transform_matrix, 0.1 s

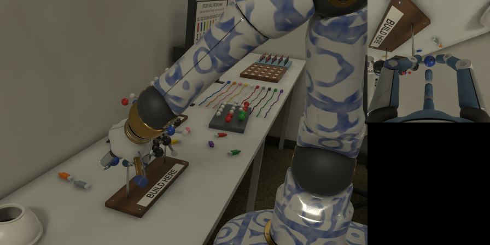R 483 21 925, 58 -40 -71, 80 42 43, 34, tips 0 -25 146, 22 12 146, -22 13 146. Base. Camera 84 649 1306, 34 -87 -36, -92 -39 7
matrix: -0.127 0.803 0.582 0.483 0.819 0.416 -0.395 0.021 -0.560 0.427 -0.710 0.925; gripper: 0.034; thumb: 0.000 -0.025 0.146; index: 0.022 0.012 0.146; middle: -0.022 0.013 0.146
base: 0.000 0.000 0.000

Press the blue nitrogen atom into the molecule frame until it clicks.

matrix: -0.155 0.806 0.572 0.476 0.809 0.435 -0.395 0.026 -0.567 0.402 -0.719 0.935
